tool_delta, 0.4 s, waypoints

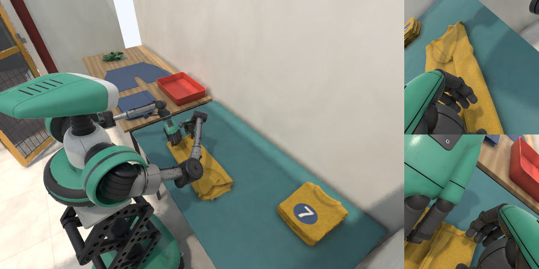R -91 854 969, -1 100 -1, -49 1 87, 40, tips 15 19 124, 21 74 125, 4 74 125, -12 75 122, -27 76 109. L -197 852 906, -1 100 -1, -56 1 83, 39, tips 15 -20 124, 21 -74 125, 4 -74 125, -13 -74 122, -28 -76 109. Base. Camera 1717, -1 66 75, 100 2 0

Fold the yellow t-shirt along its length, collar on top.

R503555513500499498501t500500500i500500500m500500500r500500500l499500500 L496557513500500500499t500499500i500500500m500500500r500500500l500500500 B500500500
